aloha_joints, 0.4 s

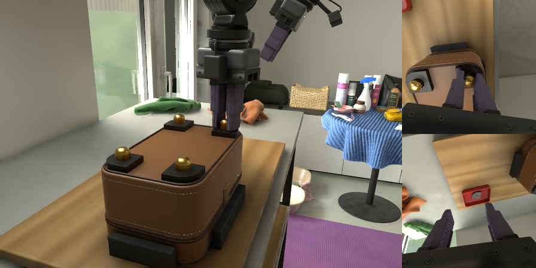R joints -15 39 -23 125 -30 -65 80, 363 -209 248, 47 6 -88, 9 99 11, 56. L joints 51 14 -84 72 -72 -34 -154, 420 43 156, 0 0 -100, -90 43 0, 19. Torso joints 736. Base. Camera 342 583 319, 21 -92 -33, -97 -22 0
[0.885, 0.239, -1.465, 1.264, -1.262, -0.600, -2.690, 0.20, -0.256, 0.687, -0.397, 2.189, -0.525, -1.142, 1.388, 0.60, 0.736, 0.000, 0.000, 0.000]

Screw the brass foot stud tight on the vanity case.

[0.895, 0.238, -1.481, 1.266, -1.256, -0.588, -2.682, 0.33, -0.257, 0.686, -0.395, 2.190, -0.528, -1.143, 1.389, 0.60, 0.736, 0.000, 0.000, 0.000]
